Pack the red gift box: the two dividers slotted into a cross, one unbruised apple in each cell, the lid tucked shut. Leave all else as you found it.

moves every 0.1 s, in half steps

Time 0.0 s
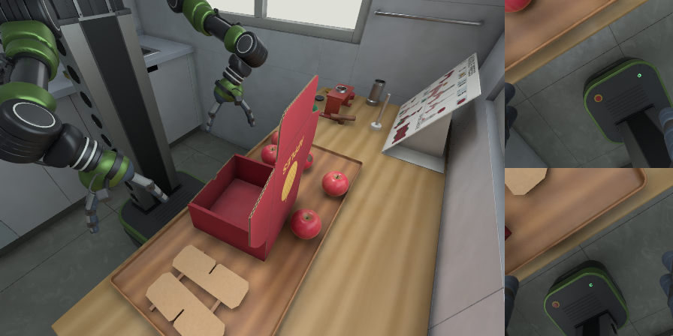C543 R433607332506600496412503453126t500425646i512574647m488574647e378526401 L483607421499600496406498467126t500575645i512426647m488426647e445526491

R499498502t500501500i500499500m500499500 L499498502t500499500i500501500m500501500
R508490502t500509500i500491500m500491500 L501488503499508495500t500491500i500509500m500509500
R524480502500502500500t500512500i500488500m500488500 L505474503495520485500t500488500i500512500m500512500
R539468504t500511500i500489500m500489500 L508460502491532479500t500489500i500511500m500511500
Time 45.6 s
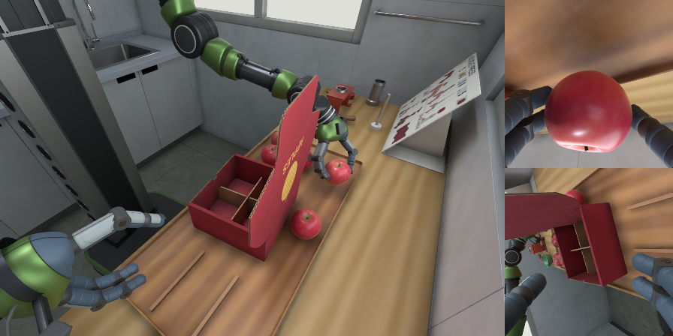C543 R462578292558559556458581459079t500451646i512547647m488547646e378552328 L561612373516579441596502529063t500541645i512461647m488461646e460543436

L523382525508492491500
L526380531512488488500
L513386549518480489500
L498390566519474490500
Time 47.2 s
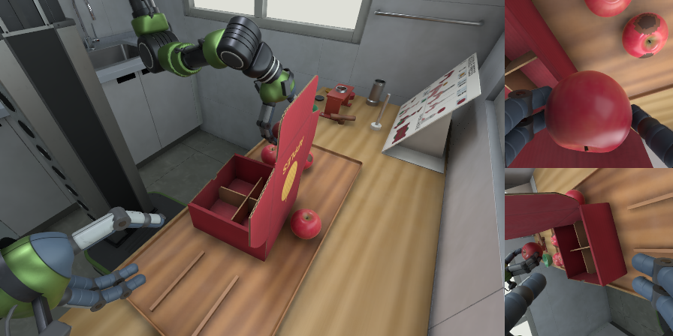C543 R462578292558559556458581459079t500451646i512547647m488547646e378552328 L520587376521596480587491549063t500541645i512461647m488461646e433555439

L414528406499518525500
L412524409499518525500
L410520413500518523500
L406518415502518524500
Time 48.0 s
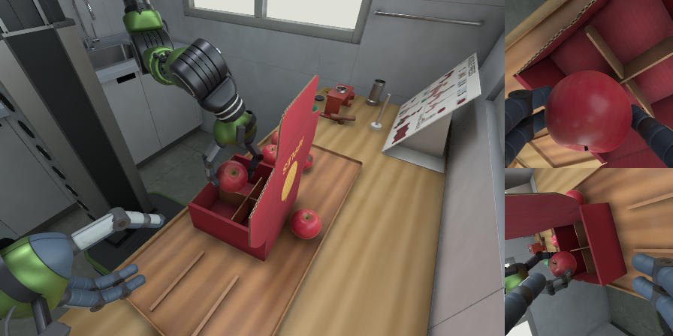C543 R462578292558559556458581459079t500451646i512547647m488547646e378552328 L488596347489598481594516530063t500541645i512461647m488461646e432552426

L455534474
L478518490500504504500
hold
hold
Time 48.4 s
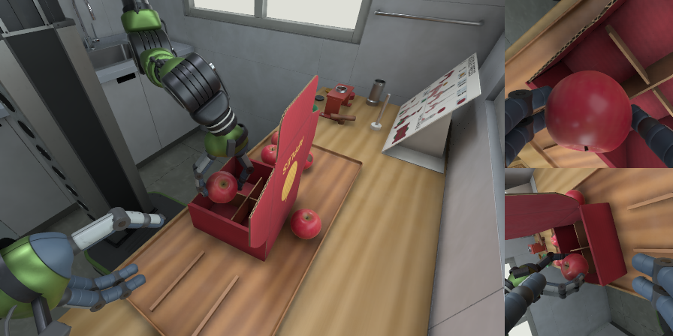C543 R462578292558559556458581459079t500451646i512547647m488547646e378552328 L483600344486597482594519528063t500541645i512461647m488461646e431551424

hold
L500526504499498502500
L497554505499496502500
L496572507
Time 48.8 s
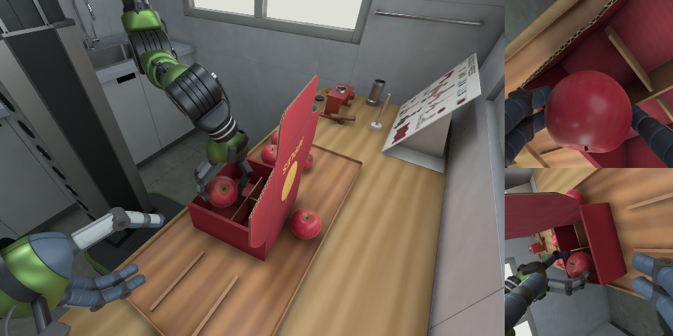C543 R462578292558559556458581459079t500451646i512547647m488547646e378552328 L483606344485597481594520529063t500541645i512461647m488461646e431551424

L497568505
L500564504
L500560504
L501548503
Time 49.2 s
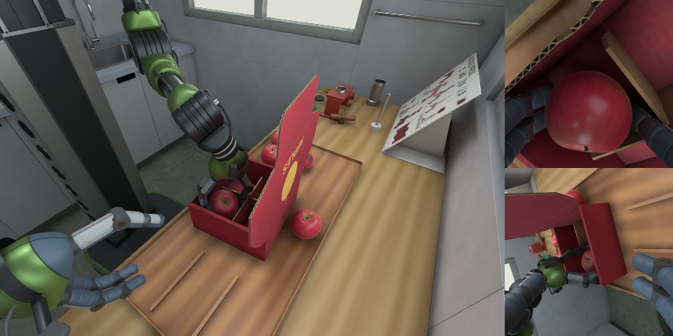C543 R462578292558559556458581459079t500451646i512547647m488547646e378552328 L483618345485597481593520529063t500541645i512461647m488461646e431551425

L501534503t500488499i500510499m500511499
L501518503t500496500i500504500m500504500
Lt500501500i500499500m500499500
Lt500502500i500498500m500498500
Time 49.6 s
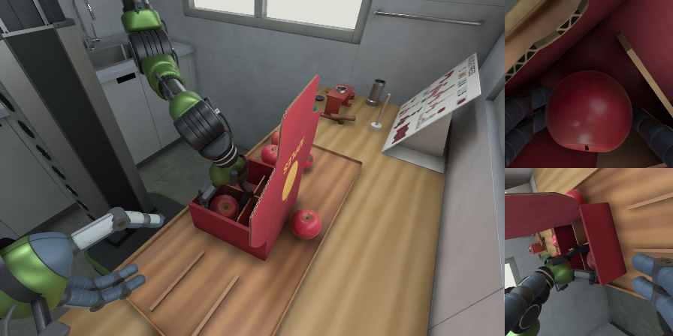C543 R462578292558559556458581459079t500451646i512547647m488547646e378552328 L483621345485597481594520529066t500543645i512460647m488460647e432551424

Li500498500m500498500
hold
Li500499500m500498500
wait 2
L499468502
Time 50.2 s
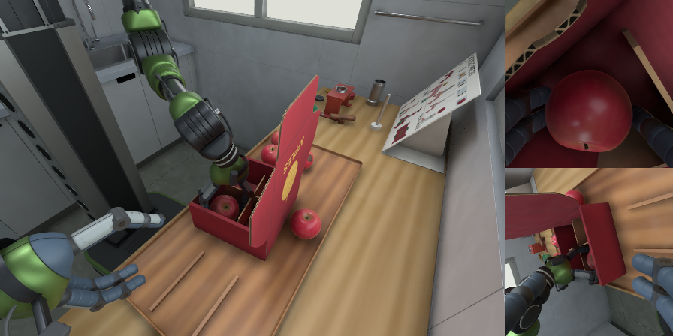C543 R462578292558559556458581459079t500451646i512547647m488547646e378552328 L483621345485597481594520529067t500543645i512459647m488459647e432551424

L501438503i500499500m500497500
L506408506498500499500
L514402515t500504500i500496500m500494500
L527414541501504494500t500505500i500495500
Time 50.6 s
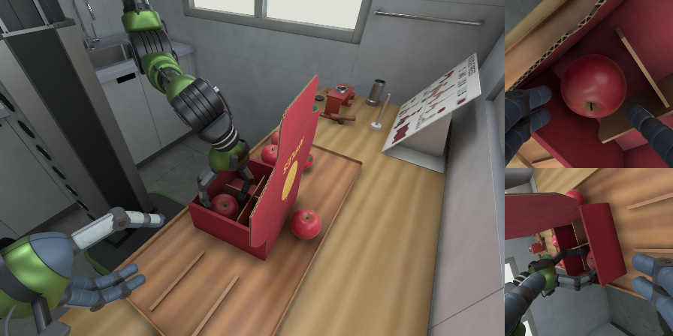C543 R462578292558559556458581459079t500451646i512547647m488547646e378552328 L484608345486597481594519529070t500544645i512457647m488456647e431552426

L539434572503506488500
L546456596506508482500m500499500
L550466608505510480500
L552476614505510480500
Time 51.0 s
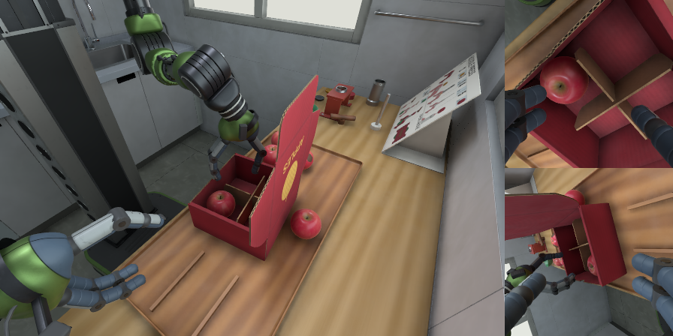C543 R462578292558559556458581459079t500451646i512547647m488547646e378552328 L491599357492598483596512526078t500548645i512454647m488453647e429555434

L550484617506510478500
L552492618504510477500
L551498615504510477500
L553506616504510477500
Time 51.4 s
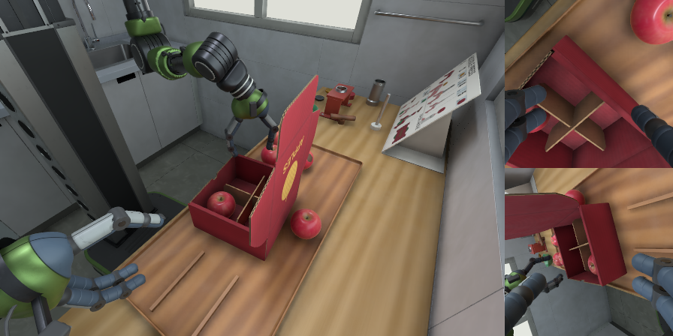C543 R462578292558559556458581459079t500451646i512547647m488547646e378552328 L502597379506599486598497519078t500548645i512453647m488453647e423558446

L551512615506510478500
L551520615506510478500
L549524614504510477500
L549532614504510477500
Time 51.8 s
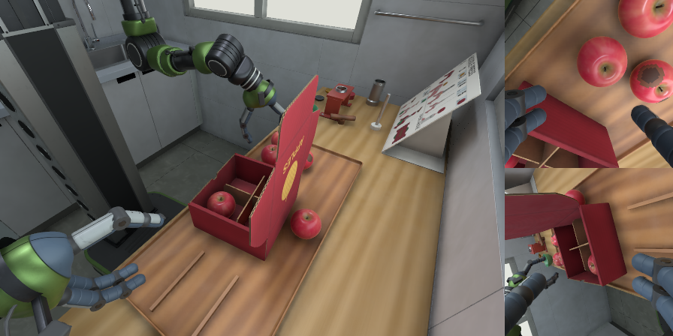C543 R462578292558559556458581459079t500451646i512547647m488547646e378552328 L511600399518598488598484513078t500548645i512453647m488453647e416560456

L548536612504508477500
L549542610506508478500
L545544602505508480500
L529532573504506486500
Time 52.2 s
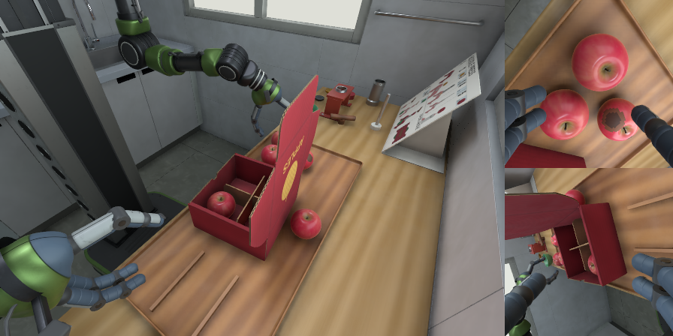C543 R462578292558559556458581459079t500451646i512547647m488547646e378552328 L520607418529595489596471507078t500548645i512453647m488453647e409560460

L513516538
hold
hold
hold
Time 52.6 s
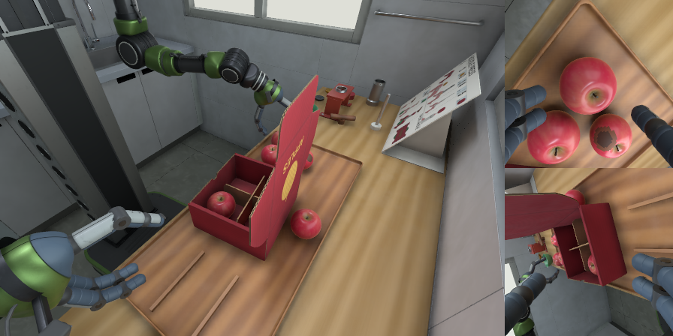C543 R462578292558559556458581459079t500451646i512547647m488547646e378552328 L522609423532594489595468505078t500548645i512453647m488453647e407560460

hold
hold
L499500502
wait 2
L507526500
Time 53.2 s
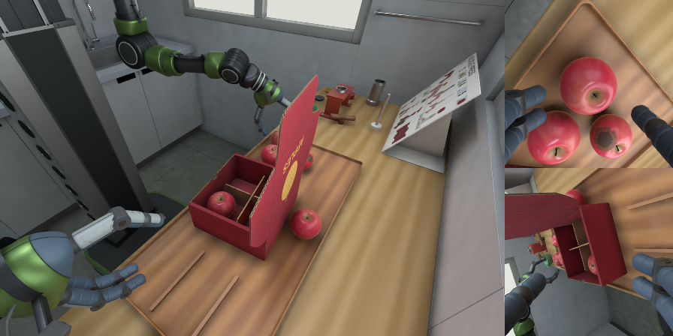C543 R462578292558559556458581459079t500451646i512547647m488547646e378552328 L522609423532594489595468505078t500548645i512453647m488453647e407560460

L514550499501500498500
L519560499
L517552498
L514542499
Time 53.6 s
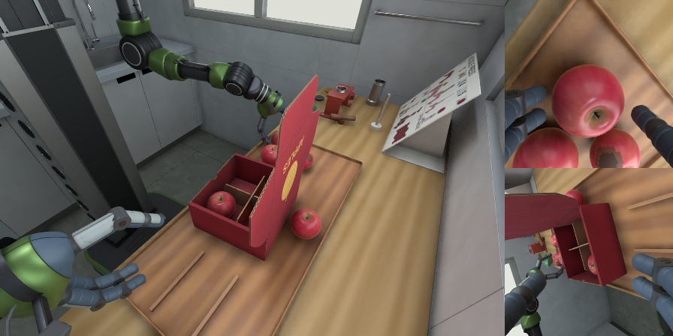C543 R462578292558559556458581459079t500451646i512547647m488547646e378552328 L525619422533594490595468505078t500548645i512453647m488453647e410560459

L512538500
L506524501
L502512501
hold
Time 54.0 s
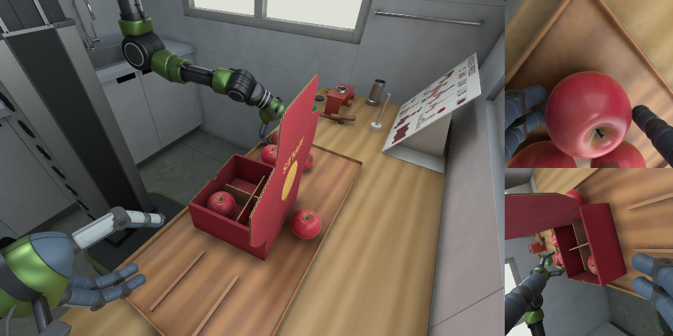C543 R462578292558559556458581459079t500451646i512547647m488547646e378552328 L527623422533594490594468505078t500548645i512453647m488453647e413560458

Lt500495500i500504500m500504500
Li500505500m500505500
Lt500495500
Lt500495500i500505500m500505500
Lt500495500i500505500m500505500
Lt500499500i500505500m500505500
Lt500497500i500502500m500502500
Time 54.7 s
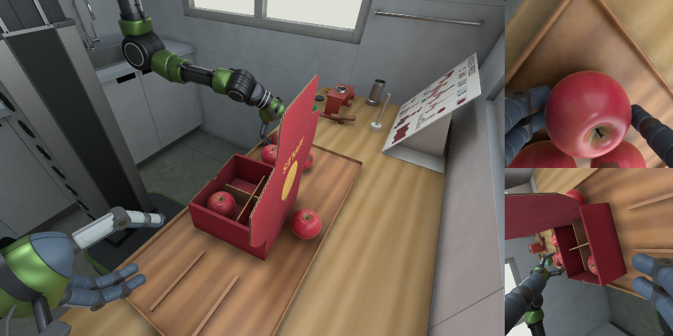C543 R462578292558559556458581459079t500451646i512547647m488547646e378552328 L527623422533594490594468505065t500541645i512460647m488459647e413560458

Lt500490499i500507499m500506499
Lt500483498i500511499m500510499
Lt500483497i500512498m500512498
L496494502t500483497i500514498m500514498
L489468503
L478440501
L471416490500498500500
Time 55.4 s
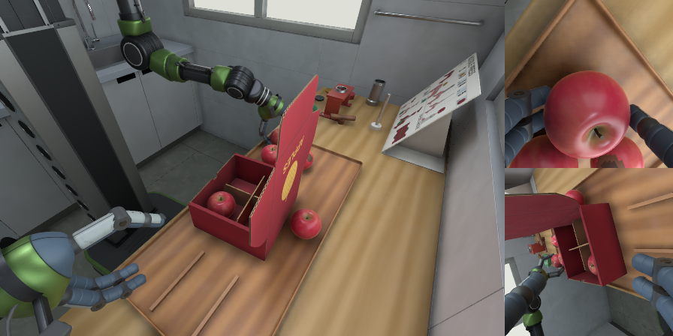C543 R462578292558559556458581459079t500451646i512547647m488547646e378552328 L525619422533594490594468505063t500540645i512460647m488460647e411560459

L466408475500496500500
L464406454500492500500
L466408436502490501500
L467414418502488501500
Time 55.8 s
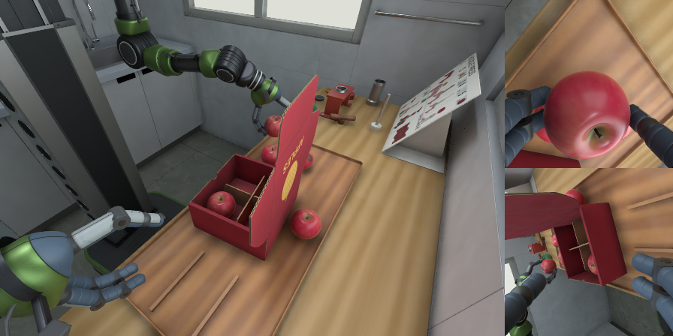C543 R462578292558559556458581459079t500451646i512547647m488547646e378552328 L519603416533594492594468509063t500540645i512460647m488460647e408560460

L468422407502488501500
L471434400502488501500
L475444393503488502500
L480460387503486502500
